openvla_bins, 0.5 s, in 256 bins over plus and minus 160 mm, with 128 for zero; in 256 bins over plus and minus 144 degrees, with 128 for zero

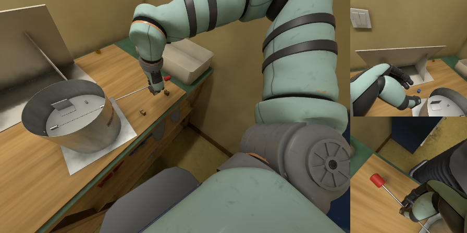R -90 -118 443, -47 -6 88, 40 88 28, 1, tips 13 32 104, 18 45 105, 4 45 105. L -402 -35 146, 50 -4 87, 77 48 -42, 27, tips 12 -20 105, 17 -59 105, 3 -59 105. Base. Head -32 49. Camera 435, 11 -51 -85

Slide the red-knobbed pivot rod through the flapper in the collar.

124 130 126 128 128 128 0 128 128 128 128 128 128 128 128 128 128 128 128 128 128 128 83 128 128 128 128 128 128 128 128 128 128 128 128 128 128
